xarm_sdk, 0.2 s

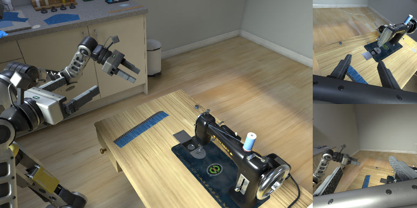R 360 70 1195, 33 94 -7, 94 -32 12, 110. L 399 414 1024, 86 2 -51, 4 -100 3, 62. Camera 660 -368 1537, -17 76 -63, 98 21 0
right.set_servo_cartesian([360.2, 70.4, 1195.2, 119.6, -81.8, 131.3])
right.set_gripper_position(850)
left.set_servo_cartesian([399.5, 413.5, 1024.1, 176.9, -59.1, 5.1])
left.set_gripper_position(476)

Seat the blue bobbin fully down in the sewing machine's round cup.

left.set_servo_cartesian([424.5, 439.3, 987.4, 177.6, -57.5, 11.0])
